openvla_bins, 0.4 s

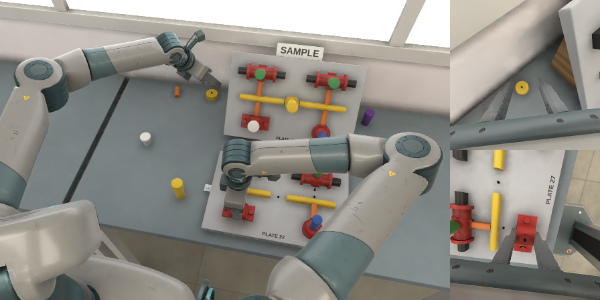R 39 165 984, 4 57 82, -20 81 -55, 39. L -51 -241 1200, 40 15 90, 72 56 -41, 59. Base. Camera 964, -2 -56 -83

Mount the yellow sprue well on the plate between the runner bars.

128 129 129 128 128 128 58 130 138 160 128 125 125 117 128 128 128
